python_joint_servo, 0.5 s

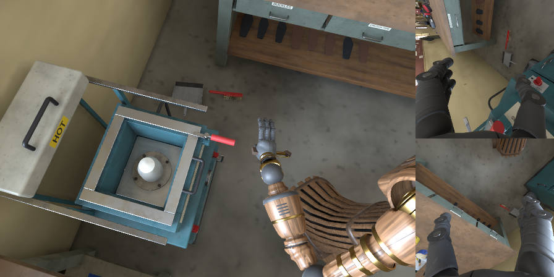R joints -6 143 118 -42 62 109, 436 -370 1299, 0 0 -100, 0 100 0, 126, tips 0 -75 145, 23 74 147, 0 74 147, -23 74 147. L joints -23 41 114 58 -33 -35, 490 301 946, 71 -41 -57, -41 41 -81, 121, tips 0 69 146, 23 -65 148, 0 -69 147, -23 -66 148. Torso joints 879. Camera 289 683 1962, 27 -17 -95, -49 -87 1
right.servo_j([-0.109, 2.504, 2.064, -0.737, 1.078, 1.898])
right.gripper.move(0.126)
right.move_thumb(0.000, -0.075, 0.145)
right.move_index(0.023, 0.074, 0.147)
right.move_middle(0.000, 0.074, 0.147)
right.move_ring(-0.023, 0.074, 0.147)
left.servo_j([-0.408, 0.708, 1.997, 1.018, -0.578, -0.617])
left.gripper.move(0.121)
left.move_thumb(0.000, 0.069, 0.146)
left.move_index(0.023, -0.065, 0.148)
left.move_middle(0.000, -0.069, 0.147)
left.move_ring(-0.023, -0.066, 0.148)
torso.move(0.879)

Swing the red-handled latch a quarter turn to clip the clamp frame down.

right.servo_j([-0.109, 2.504, 2.065, -0.736, 1.076, 1.894])
left.servo_j([-0.418, 0.694, 2.019, 0.986, -0.587, -0.597])
left.gripper.move(0.126)
left.move_thumb(0.000, 0.076, 0.145)
left.move_index(0.023, -0.074, 0.147)
left.move_middle(0.000, -0.074, 0.147)
left.move_ring(-0.023, -0.074, 0.147)
